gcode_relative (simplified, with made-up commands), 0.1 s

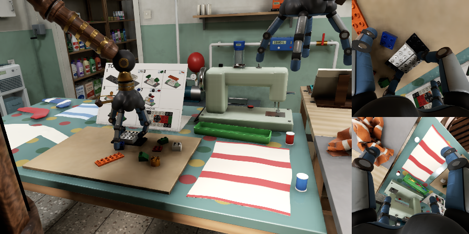R 647 -363 1102, 0 0 -100, 0 100 0, 195, tips 0 -110 179, 109 0 179, 0 109 179, -109 0 179. L 584 216 798, -2 1 -100, -22 97 1, 57, tips 0 38 177, 115 0 177, 1 -38 176, -115 0 177. Camera -168 -441 1225, 81 48 -35, 49 -87 -5

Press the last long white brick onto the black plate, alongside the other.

T1 G91 G1 X0.1 Y0.1 Z0.0
T2 G91 G1 X1.6 Y-0.3 Z6.3 A0.0 B0.0 C0.0 S41.6
T2 M100 (thumb) 0.0 9.7 5.8
T2 M100 (middle) 1.0 -14.0 7.8
